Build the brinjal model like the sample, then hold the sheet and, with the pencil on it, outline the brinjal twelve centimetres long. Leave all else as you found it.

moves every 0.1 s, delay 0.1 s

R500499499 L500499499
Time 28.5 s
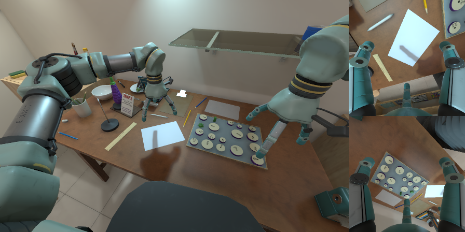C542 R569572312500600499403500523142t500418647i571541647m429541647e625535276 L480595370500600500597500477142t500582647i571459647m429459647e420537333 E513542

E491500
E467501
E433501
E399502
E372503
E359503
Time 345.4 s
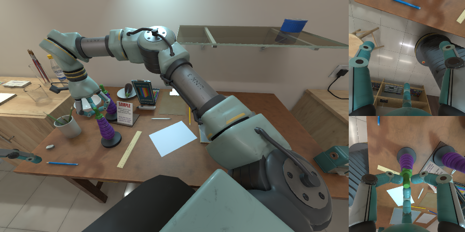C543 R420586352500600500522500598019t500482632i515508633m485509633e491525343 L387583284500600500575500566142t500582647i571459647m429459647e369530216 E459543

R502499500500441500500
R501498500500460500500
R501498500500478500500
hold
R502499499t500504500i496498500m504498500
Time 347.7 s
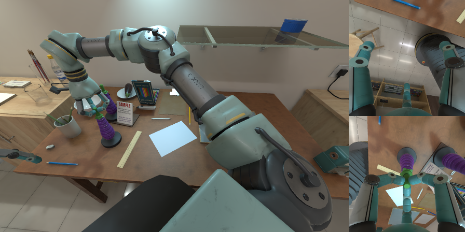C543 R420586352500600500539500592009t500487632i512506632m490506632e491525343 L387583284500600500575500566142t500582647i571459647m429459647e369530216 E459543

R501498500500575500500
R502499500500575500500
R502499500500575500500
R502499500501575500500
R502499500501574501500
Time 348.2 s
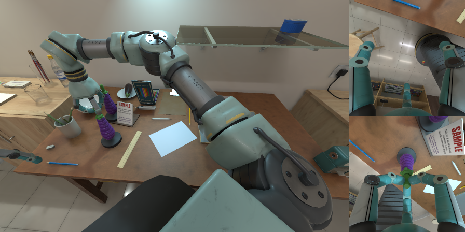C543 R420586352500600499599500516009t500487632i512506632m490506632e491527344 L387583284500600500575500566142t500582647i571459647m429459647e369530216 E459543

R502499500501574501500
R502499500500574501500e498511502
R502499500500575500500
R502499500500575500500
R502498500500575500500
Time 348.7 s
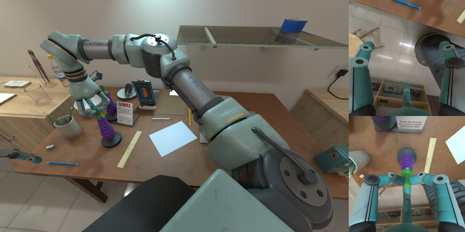C543 R420586352500600500566500425009t500487632i512506632m490506632e491529344 L387583284500600500575500566142t500582647i571459647m429459647e369530216 E459543

R502499500500575501500
R502498500500575501500
R502498500500575501500
R502498500500574500500
R502498500500574500500
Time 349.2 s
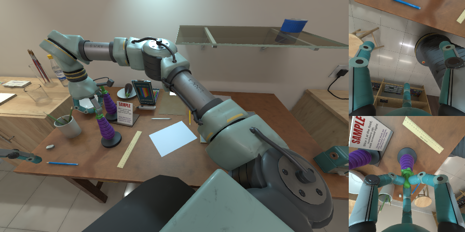C543 R420586352500600500472500404009t500487632i512506632m490506632e491531345 L387583284500600500575500566142t500582647i571459647m429459647e369530216 E459543

R502498500500574500500
R503498499500575501500
R503498500500574501500e498513502
R503498499500568501500i483491486m514489488
R502498499500559500500t500509494i487493490m511492491
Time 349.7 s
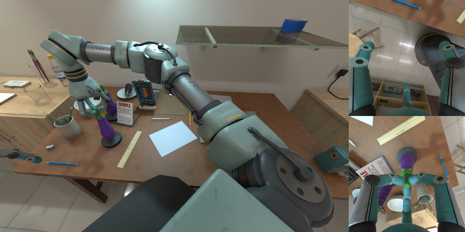C543 R420586352500600500404500472009t500487632i512506632m490506632e491535346 L387583284500600500575500566142t500582647i571459647m429459647e369530216 E459543

R502498499500540500500t500503498i495497497m504497497
R502498499500522500500t500499500i501500500m499500500
Rt500498500i502501500m498501500
Rt500496500i503501500m497501500
Ri502501500
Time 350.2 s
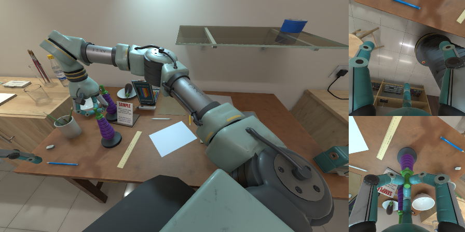C543 R420586352500600500401500516014t500485632i514507633m488508633e490537346 L387583284500600500575500566142t500582647i571459647m429459647e369530216 E459543

hold
Rm498501500
R501499500500498500500i500501500
R501499500500485500500
R501499499500469500500
R501499499500451500500m499500500
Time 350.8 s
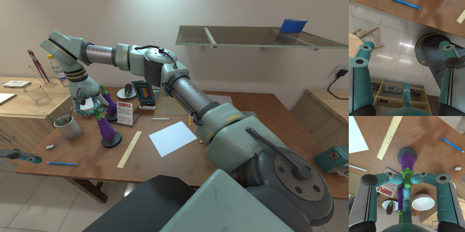C543 R420586352500600500401500513019t500483632i515508633m485509632e490537346 L387583284500600500575500566142t500582647i571459647m429459647e369530216 E459543

R502499499500439500500
R502499499500432500500
R502498500500429500500
R502498500500428500500
R502499500500427500500t500499501
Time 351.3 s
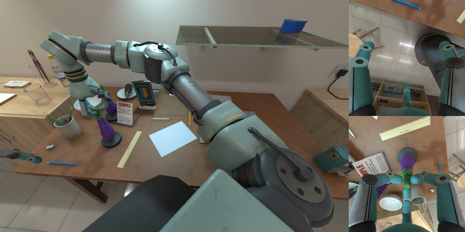C543 R420587352500600500420500440019t500483632i515509633m484509633e491534346 L387583284500600500575500566142t500582647i571459647m429459647e369530216 E459543

R501498499500427500500
R501499499500427500500
R501499499500427500500
R502499499500427500500
R502499500500427500500
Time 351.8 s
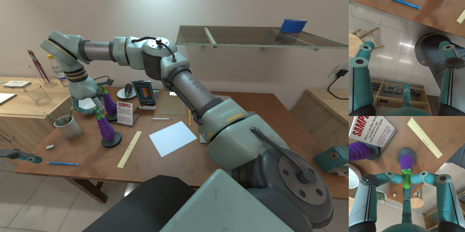C543 R420587352500600499506499400020t500482633i515509633m484509633e491531345 L387583284500600500575500566142t500582647i571459647m429459647e369530216 E459543

R502499499500427500500
R501498499500428500500
R501498499500428500500
R501498499500428500500
R502499500500427500500e497501498
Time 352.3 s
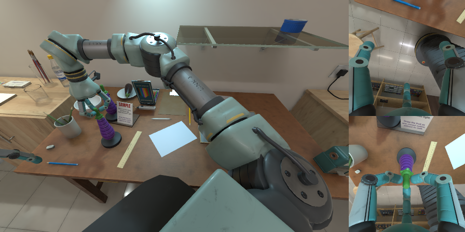C543 R420586352500600500586499449020t500482633i515509633m484509633e491528344 L387583284500600500575500566142t500582647i571459647m429459647e369530216 E459543

R502499500500427500500
R502499500500427500500
R502499499500427500500
R501498499500427500500
R501499499500427500500
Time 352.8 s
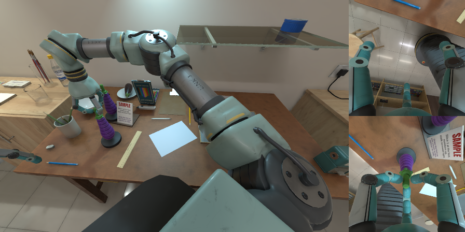C543 R420586352500600500590500544020t500482633i515509633m484509633e491526343 L387583284500600500575500566142t500582647i571459647m429459647e369530216 E459543

R501498499500427500500
R502499499500428500500
R502499500500429500500
R502499500500434500500
R502499500500443500500
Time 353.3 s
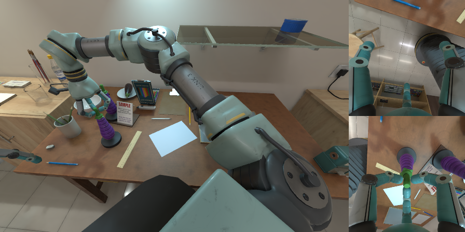C543 R420586352500600500514500599020t500482633i515509633m484509633e491525343 L387583284500600500575500566142t500582647i571459647m429459647e369530216 E459543

R502499500500461500500
R501499499500478500500
hold
Rt500505500i496498500m504498500
Ri495497500
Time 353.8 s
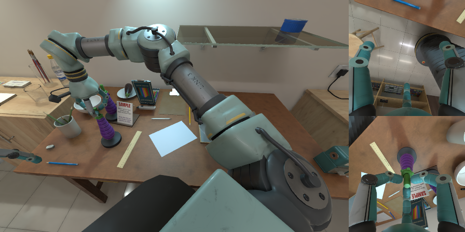C543 R420586352500600500462500593020t500482633i515509633m484509633e491524343 L387583284500600500575500566142t500582647i571459647m429459647e369530216 E459543

Rt500505500m504498500
Rt500500499i499500499m504498500
Ri500500499m502499500
Rt500505496i492495494m506497495
Rt500510494i487492490m511494491
Rt500510494i486492490m511494491
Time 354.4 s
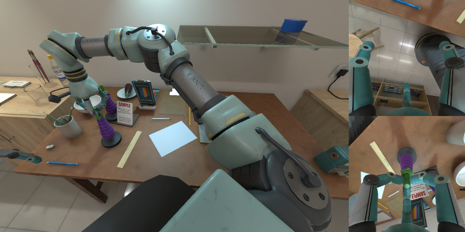C543 R420586352500600500462500592011t500486632i512507633m489506633e491524342 L387583284500600500575500566142t500582647i571459647m429459647e369530216 E459543

Rt500509495
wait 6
R502498500500514500500
R502498500500529500500
R502498500500546500500
R502498500500557500500
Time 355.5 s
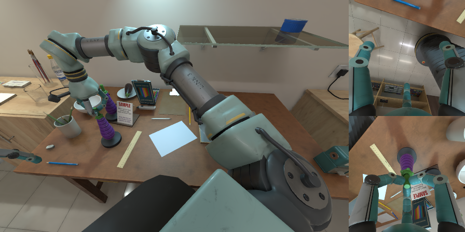C543 R420586352500600500472500596009t500487632i511507632m490506632e491524343 L387583284500600500575500566142t500582647i571459647m429459647e369530216 E459543

R502498500500563501500
R502498500500566501500t500510494i486491489m512493490
R502498500500567501500t500511492i484490487m514492488
R502498500500567500500t500512492i483489486m515491487
R502498499500567500500e496508501
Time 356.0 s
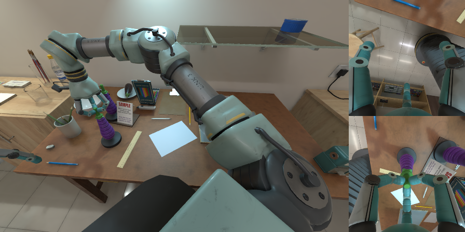C543 R420586352500600500551500586009t500487632i511506633m490506632e491525343 L387583284500600500575500566142t500582647i571459647m429459647e369530216 E459543

R502498499500567500500
R502498500500567500500
R502498500500568500500
R502498500500568500500
R502498500500567501500
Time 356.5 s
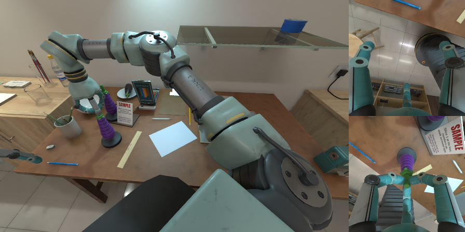C543 R420587352500600500599500513009t500487632i511506633m490506632e491527344 L387583284500600500575500566142t500582647i571459647m429459647e369530216 E459543

R502498500500567501500
R502498500500566500500
R502498500500561500500
R502498500500553500500
R502498499500536500500
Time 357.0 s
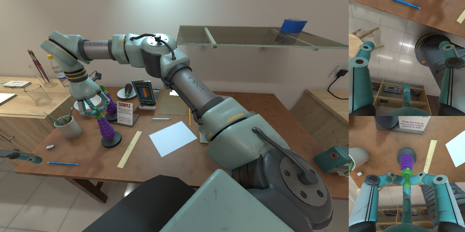C543 R420587352500600500572500431009t500487632i511506633m490506632e491529344 L387583284500600500575500566142t500582647i571459647m429459647e369530216 E459543

R502498500500520500500
hold
hold
hold
hold
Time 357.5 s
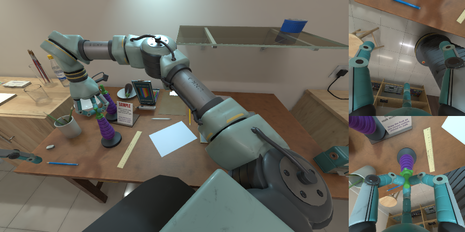C543 R420587352500600499547499412009t500487632i511506633m490506632e491530344 L387583284500600500575500566142t500582647i571459647m429459647e369530216 E459543

R502500499
R502502499501501500500
R502502500501504500500
R502502500500509500500
R503502501500514500500
R503502501500517501500
R503502501500519500500
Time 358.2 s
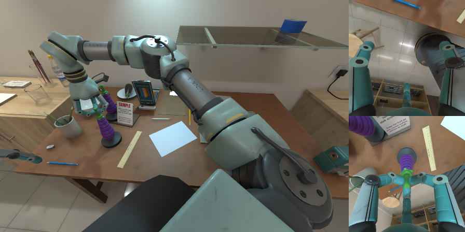C543 R420587352500600500540500409009t500487632i511506633m489506632e490530345 L387583284500600500575500566142t500582647i571459647m429459647e369530216 E459543

R503502500500520500500
R503502500500520500500
R503502500500520500500
R503502501500520500500
R503502501500520500500
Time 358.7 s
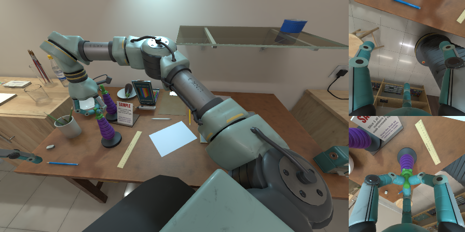C543 R420587352500600500516500401009t500487632i511506633m489506632e491530345 L387583284500600500575500566142t500582647i571459647m429459647e369530216 E459543

R503502500500520500500
R503502500500520500500
R503502500500521500500
R503502500500521500500
R503502500500521500500
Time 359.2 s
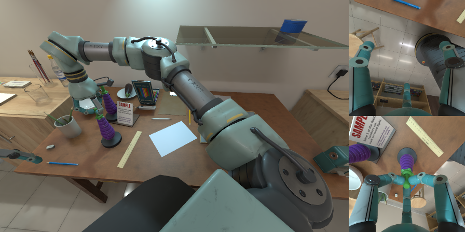C543 R420587352500600500489500401009t500487632i511506633m489506632e491531345 L387583284500600500575500566142t500582647i571459647m429459647e369530216 E459543

R503502500500520500500e499510501
R503502500500520500500
R503502500500520500500
R503502500500520500500
R503502500500520500500
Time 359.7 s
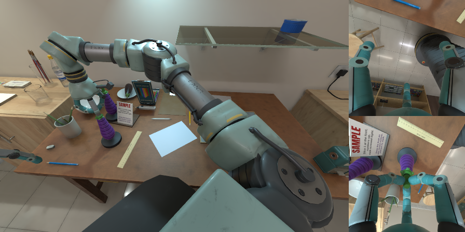C543 R420587352500600500463500407009t500487632i511506633m489506632e491533345 L387583284500600500575500566142t500582647i571459647m429459647e369530216 E459543

R503502500500520500500
R503502500500520500500
R503502500500521500500
R503502500500521500500
R503502500500521500500
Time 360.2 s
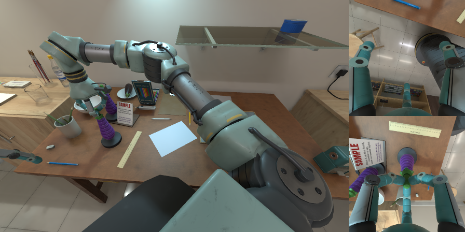C543 R420587352500600500439500420009t500487632i511506633m490506632e490534346 L387583284500600500575500566142t500582647i571459647m429459647e369530216 E459543

R503502500500520500500
R503502500500520500500
R503502500500519500500
R503502500500517500500
R503502500500513500500
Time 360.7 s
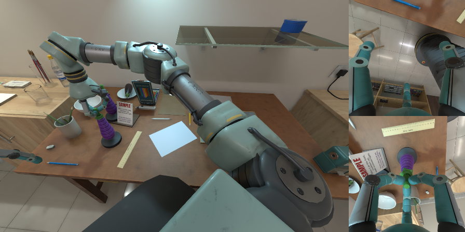C543 R420587352500600500420500439009t500487632i511506633m490506632e490535346 L387583284500600500575500566142t500582647i571459647m429459647e369530216 E459543

R503502500500510500500
R503502500500508500500
R503502500500507500500
R503502500500507500500m515489486
R503502500500507500500
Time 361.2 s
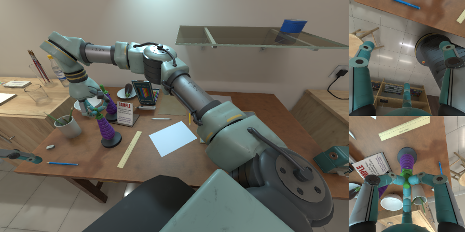C543 R420587352500600500413500451009t500487632i512506633m490507632e490535346 L387583284500600500575500566142t500582647i571459647m429459647e369530216 E459543

R503502500500507500500
R503502500500507500500
R503502500500507500500
R503502499500507500500
R503502499500508500500
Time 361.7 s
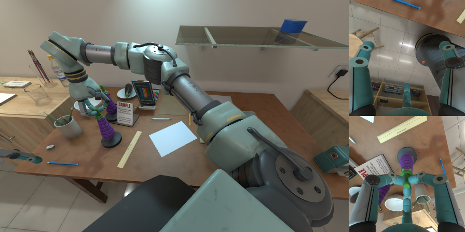C543 R420587352500600500409500459009t500487632i512506633m490507632e490535346 L387583284500600500575500566142t500582647i571459647m429459647e369530216 E459543

R503502499500508500500
R503502499500508500500
R503502499500507500500
R502499499500499500500
hold
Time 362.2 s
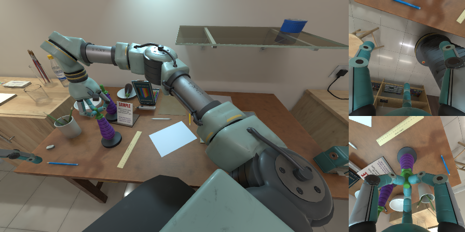C543 R420587352499600500405500468010t500487632i513505633m491507632e491536346 L387583284500600500575500566142t500582647i571459647m429459647e369530216 E459543

Ri481491485m513487486
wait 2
Rt500510494i484493489m511490490
Rt500504497i493497496m505496496
Rt500499500i501500500m499500500
Rt500498500i502501500m498501500
Rt500497500i503502500m497502500
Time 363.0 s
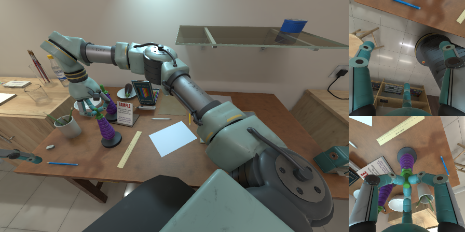C543 R420587352500600500406500465011t500486632i513505633m490507632e490535346 L387583284500600500575500566142t500582647i571459647m429459647e369530216 E459543

Rt500496500i503502500m497502500
R501499500t500493500i505504500m493503500
Rt500495500
Ri502503500
hold
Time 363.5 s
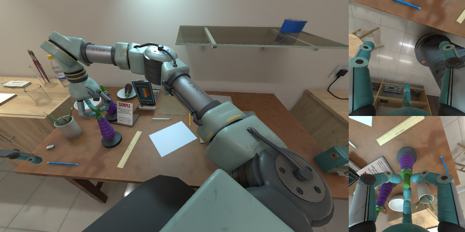C543 R420587352500600500406500465025t500479633i518509633m483510632e490536346 L387583284500600500575500566142t500582647i571459647m429459647e369530216 E459543

R502497499
R502488499
R502477499
R501468500
R501466499
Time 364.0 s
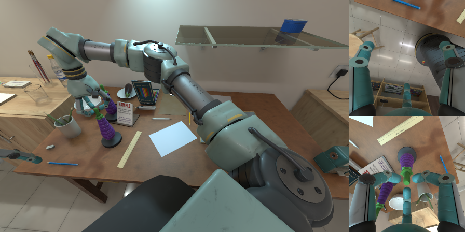C543 R420583352500600500406500465027t500478633i519510633m482511632e490534345 L387583284500600500575500566142t500582647i571459647m429459647e369530216 E459543

R501473499
hold
hold
hold
hold
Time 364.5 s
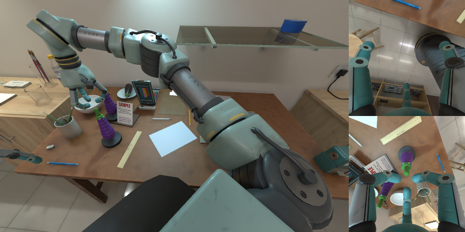C543 R420576352500600500406500465027t500478633i519511633m481511632e490528343 L387583284500600500575500566142t500582647i571459647m429459647e369530216 E459543

hold
E514500
E541502
R502499500 E576504
E609505
E634506
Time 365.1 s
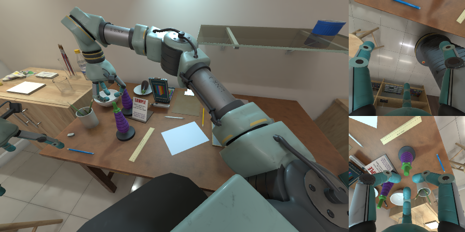C544 R442575364500600500402500482027t500478633i519511633m481511632e509528343 L398583303500600500586500551142t500582647i571459647m429459647e369530239 E469544

E646507
E643507
E625506
E594504
E557503
